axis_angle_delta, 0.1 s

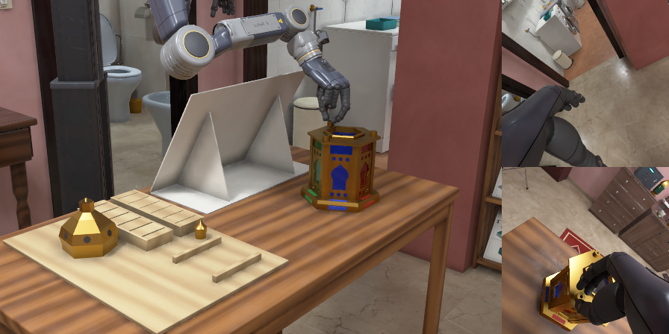R 515 -194 184, 0 0 -100, 76 -65 0, 12, tips 14 33 124, 23 60 125, 6 60 125, -10 42 56, -22 42 51. L 244 549 354, 0 0 -100, -50 -86 0, 96, tips 15 12 123, 21 -106 124, 4 -106 125, -13 -107 122, -28 -104 102. Base. Camera 283 -1621 553, 3 94 -33, 100 -3 1

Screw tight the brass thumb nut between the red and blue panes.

right position: -0.2 0.0 0.3; rotation: 0.00 0.00 1.00 28.5; gripper: 1.5; thumb: 0.0 -0.2 0.0; index: 0.0 0.2 0.0; middle: 0.0 0.2 0.0; ring: 0.0 -0.1 0.2; little: 0.0 0.0 0.0
left position: -0.1 0.0 0.0
base: 0.0 0.0 0.0
